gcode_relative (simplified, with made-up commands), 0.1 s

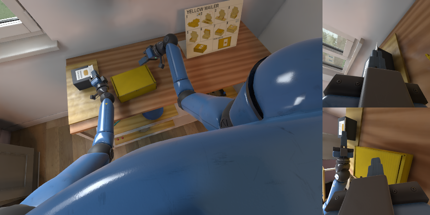R 664 -164 140, 33 68 -66, 30 -74 -61, 0. L 747 120 99, 99 11 -5, -1 -33 -94, 0. Base. Camera 83 -25 767, 38 -18 -91, -43 -90 0

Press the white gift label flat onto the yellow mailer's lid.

T1 G91 G1 X0.0 Y0.0 Z0.0 A0.0 B0.0 C0.0 S1.3
T2 G91 G1 X-0.3 Y0.3 Z9.2 A-0.2 B0.2 C-0.3 S0.4
